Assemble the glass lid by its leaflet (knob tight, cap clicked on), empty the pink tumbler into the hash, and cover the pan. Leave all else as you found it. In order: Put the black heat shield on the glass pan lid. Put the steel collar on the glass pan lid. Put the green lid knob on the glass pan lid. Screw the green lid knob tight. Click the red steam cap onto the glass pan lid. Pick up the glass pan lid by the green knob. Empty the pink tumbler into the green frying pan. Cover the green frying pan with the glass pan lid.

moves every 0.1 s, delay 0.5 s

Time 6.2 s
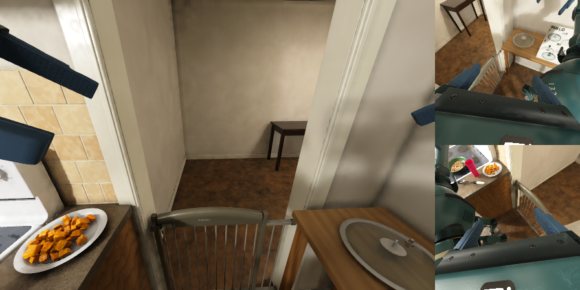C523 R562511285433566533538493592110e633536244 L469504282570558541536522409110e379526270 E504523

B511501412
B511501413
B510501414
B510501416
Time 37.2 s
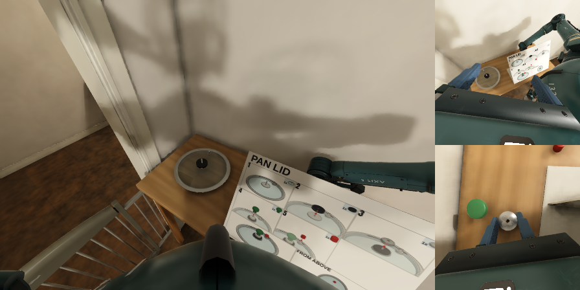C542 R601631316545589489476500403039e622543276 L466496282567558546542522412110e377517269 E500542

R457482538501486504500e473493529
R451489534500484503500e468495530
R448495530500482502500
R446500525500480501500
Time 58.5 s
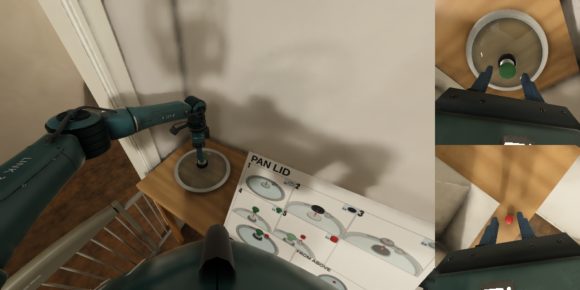C542 R624633274487588545596500529040e621540189 L482613364500600500483500599061e432545310 E500542

L500511500
L500508500
hold
hold
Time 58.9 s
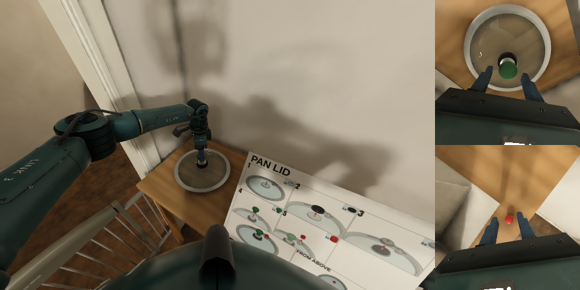C542 R624633274487588545596500529040e621540189 L484617364500600500483500599061e434547310 E500542

L500500500500500500460
L500500500500500500460
L500500500500500500460
L501500500500500500460
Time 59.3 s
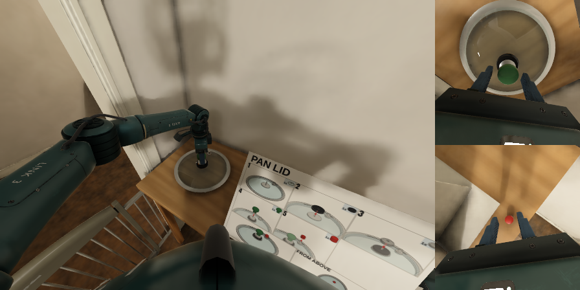C542 R624633274487589545596500529040e621540189 L484622365500600500483500599061e436550309 E500542

L501499500500500500460
L501500499500500500490
L500500499500500500490
L500500499500500500490
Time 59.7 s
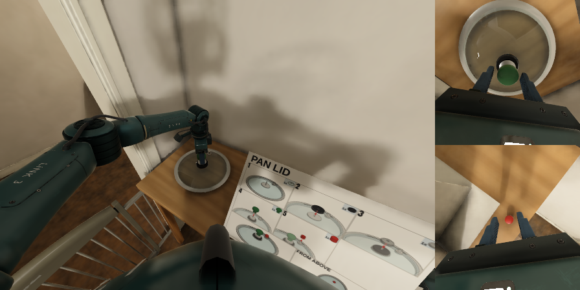C542 R624633274487589545596500529040e621540189 L484622365500600500483500599052e436550309 E500542

hold
hold
hold
hold
L501500499500525501500
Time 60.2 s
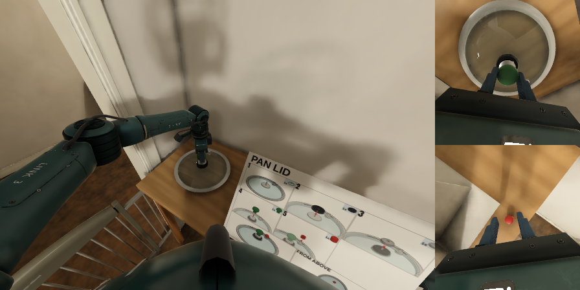C542 R624633274487589545596500529040e621540189 L484622364500600500483500599040e436550309 E500542

L500500499500549501500
L500500500499559501500
L500500500499560501500
L500500500499560501500
L501500500499560501500
L501500500499560501500
L501500500499560502500
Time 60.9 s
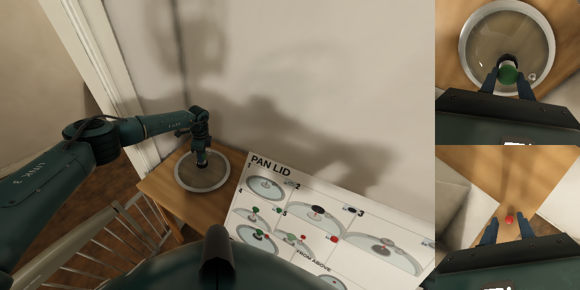C542 R624633274487589545596500529040e621540189 L484622364500600500528500596040e435550309 E500542

L501500500499560502500
L501500500499560502500
L502501500500561502500
L502501500500560502500
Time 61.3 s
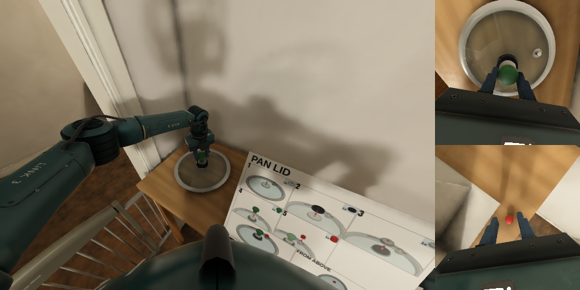C542 R624633274487588545596500529040e622540189 L484622364501600500592499540040e435550309 E500542

L502501500500560502500
L502501499500560502500
L502501498500560501500
L502501498500560501500
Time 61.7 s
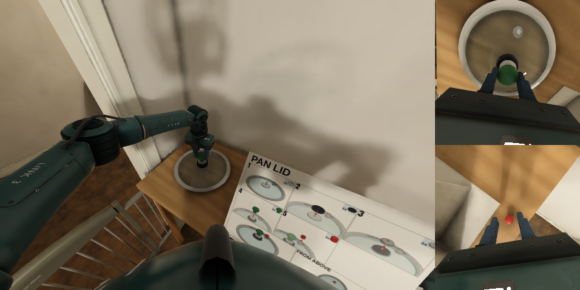C542 R624633274487589545596500529040e622540189 L484622365501600500584499445040e435550309 E500542

L501500499501560501500
L499500500501560501500
L499500500500560500500
L499500500500560500500
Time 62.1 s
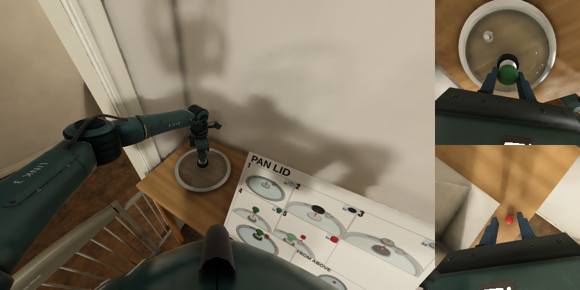C542 R624633274487589545596500529040e621540189 L484622365500600499522499403040e436550309 E500542

L499500500500560501500
L499500499499560501500
L498500499499560501500
L498500499499556501500
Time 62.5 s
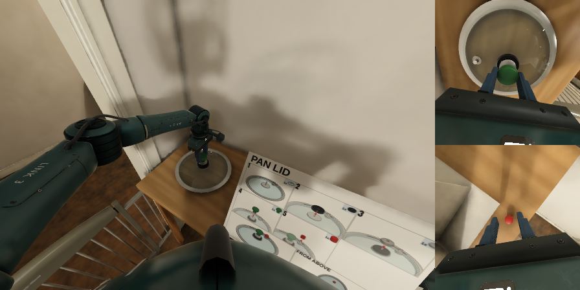C542 R624633274487589545596500529040e621540189 L484622365500600500431500428040e436550309 E500542

L498500499499536501500
hold
L497499500500502501500
hold
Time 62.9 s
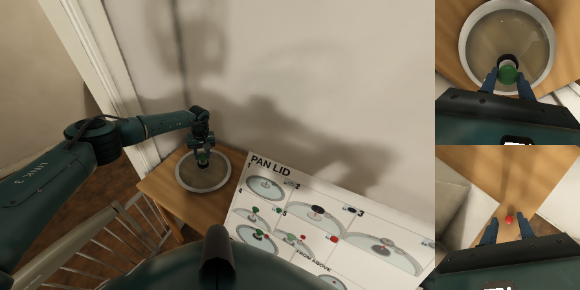C542 R624634274487589545596500529040e621540189 L484622365501600500400501496040e436550309 E500542

hold
hold
L499499500500499501513
hold
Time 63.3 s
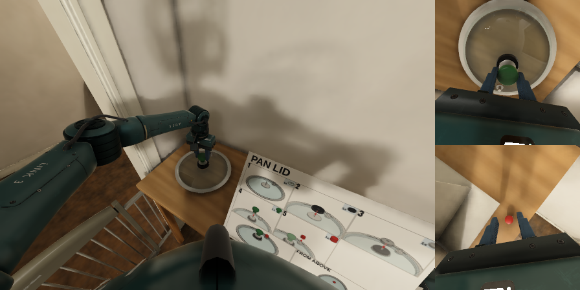C542 R624634274487589545596500529040e621540189 L485622365501600500407501538040e436550309 E500542

hold
hold
L500501500500489500500
L500501500500466500500
L500500500500447500500
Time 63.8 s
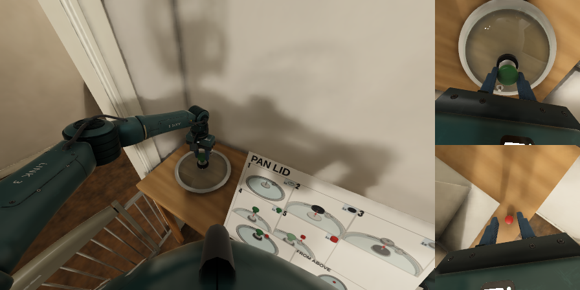C542 R624633274487589545596500529040e621540189 L484622364501600500408501538040e435550309 E500542

L500500500501440499500
L500500500501439499500
L500500500501439499500
L500500500500439500500
